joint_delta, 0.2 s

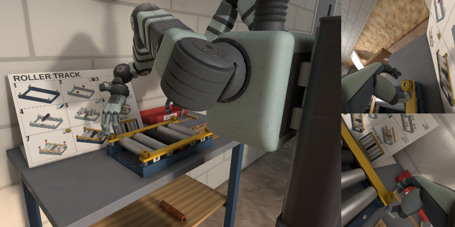R joints 142 8 11 128 7 21 -9, 472 -158 89, -1 1 -100, 99 16 -1, 45, tips 12 11 105, 20 69 105, 6 69 105, -9 33 53. L joints 117 -20 20 70 73 -64 92, 477 144 90, -1 1 -100, 58 -82 -1, 46, tips 13 -12 104, 20 -69 105, 6 -70 104, -8 -34 52. Torso joints 712. Base. Camera -173 524 375, 67 -68 -29, -71 -71 2

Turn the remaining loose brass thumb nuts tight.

R568542470524482453443499t501499500i500500500m500499500r500500502 L569524535585489554466499t500501500i501501500m500503501r500501504 B500500500
